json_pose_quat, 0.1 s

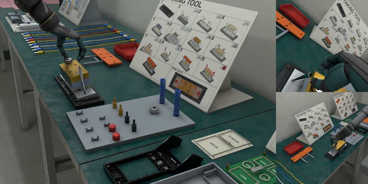R 439 109 93, 2 1 -100, 96 -28 1, 25, tips 19 25 103, 18 63 105, 3 63 105. Base. Camera 176 -869 434, 42 81 -42, 89 -46 1
{"arm": {"position": [0.439, 0.109, 0.093], "rotation": [0.001, 0.799, 0.601, 0.009], "gripper": 0.025, "thumb": [0.019, 0.025, 0.103], "index": [0.018, 0.063, 0.105], "middle": [0.003, 0.063, 0.105]}, "base": [0.000, 0.000, 0.000]}

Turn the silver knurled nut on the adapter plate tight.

{"arm": {"position": [0.435, 0.108, 0.090], "rotation": [0.000, 0.798, 0.603, 0.005], "gripper": 0.051, "thumb": [0.005, -0.001, 0.103], "index": [0.017, 0.063, 0.105]}}
